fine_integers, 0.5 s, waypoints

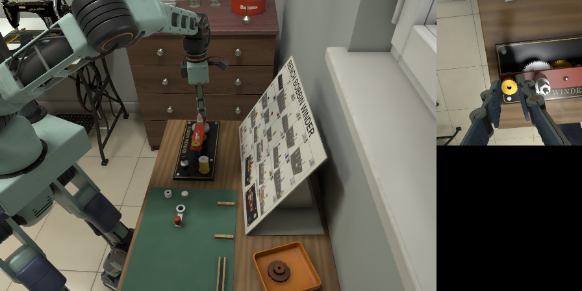R 283 472 877, 0 0 -100, 54 -84 0, 23. Base. Camera 766 -279 1512, -37 65 -67, 89 46 -4
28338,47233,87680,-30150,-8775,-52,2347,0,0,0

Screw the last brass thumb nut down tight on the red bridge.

28297,47234,87647,-30257,8411,-44,1366,-65,3,1
